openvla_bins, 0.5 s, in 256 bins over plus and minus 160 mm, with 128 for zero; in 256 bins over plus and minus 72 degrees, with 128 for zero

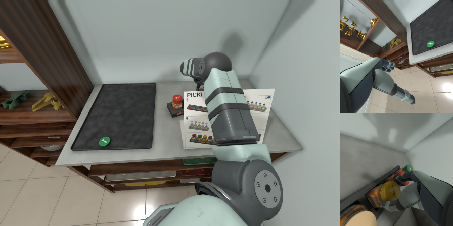R 199 -138 816, 0 67 75, 86 -38 34, 56, tips 11 5 104, 20 73 105, 5 73 106, -8 36 47. L -382 186 262, 0 66 75, 62 59 -51, 81, tips 13 10 103, 18 -89 104, 3 -89 105, -11 -90 102. Base. Head -39 49. Camera 641, 0 -66 -75

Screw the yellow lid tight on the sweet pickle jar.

127 128 127 128 72 64 213 128 126 128 128 130 128 128 131 128 128 127 133 128 128 128 128 128 128 255 128 128 128 128 128 128 128 128 128 128 128 128 128 128 128 128 128
